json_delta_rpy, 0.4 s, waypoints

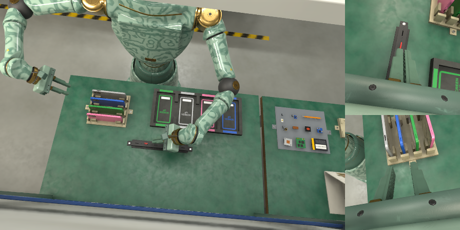R 439 -330 147, -3 71 -71, 100 4 0, 28. L 604 90 97, 3 -70 -71, -100 -4 0, 1. Base. Camera 862 115 1131, -35 3 -94, -12 99 8

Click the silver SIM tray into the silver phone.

{"right": {"position": {"x": -0.4, "y": -0.1, "z": 0.6}}, "left": {"position": {"x": -33.4, "y": -48.2, "z": 49.4}, "rotation": {"roll": 0.0, "pitch": 0.0, "yaw": -0.1}, "grip": 0.00}, "base": {"forward": 0.0, "left": 0.1, "turn_left": 0.0}}
